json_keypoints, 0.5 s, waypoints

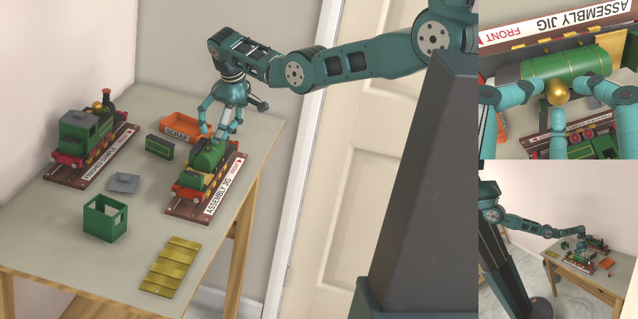R 532 308 131, -12 25 -96, -41 87 28, 38, tips 0 -27 153, 24 14 153, -24 14 152. Base. Camera -989 557 1013, 83 -18 -52, -13 -98 12
{"arm": {"points": [545.8, 277.7, 245.9, 543.8, 282.7, 122.6, 520.1, 332.9, 138.6], "thumb": [0.0, -27.1, 152.5], "index": [23.5, 13.6, 152.8], "middle": [-23.5, 13.6, 152.5]}, "base": [0.0, 0.0, 0.000]}

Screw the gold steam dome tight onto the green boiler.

{"arm": {"points": [559.8, 291.1, 246.2, 555.5, 293.7, 122.8, 507.9, 322.7, 138.7], "thumb": [0.0, -27.4, 152.6], "index": [23.2, 13.4, 152.8], "middle": [-23.6, 13.7, 152.4]}, "base": [0.1, 0.0, 0.001]}
